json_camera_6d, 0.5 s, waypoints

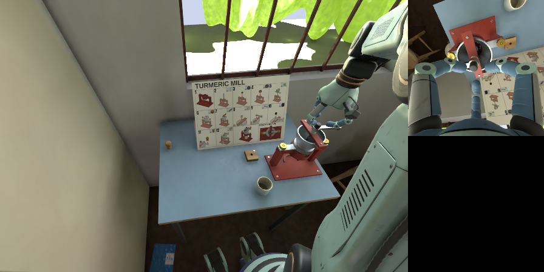R 381 -47 584, -1 64 77, -80 -46 38, 37, tips 0 -27 133, 23 13 133, -23 13 133. Base. Camera 676, 0 -64 -77
{"arm": {"position": [0.381, -0.047, 0.584], "rotation": [-0.600, 0.610, -0.518, -0.800, -0.462, 0.382], "gripper": 0.037, "thumb": [0.000, -0.027, 0.133], "index": [0.023, 0.013, 0.133], "middle": [-0.023, 0.013, 0.133]}, "base": [0.000, 0.000, 0.000]}

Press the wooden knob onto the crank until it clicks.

{"arm": {"position": [0.278, -0.052, 0.603], "rotation": [-0.768, 0.485, -0.419, -0.641, -0.593, 0.488], "gripper": 0.042, "thumb": [0.000, -0.029, 0.133], "index": [0.025, 0.014, 0.133], "middle": [-0.025, 0.015, 0.133]}, "base": [0.000, 0.000, 0.000]}
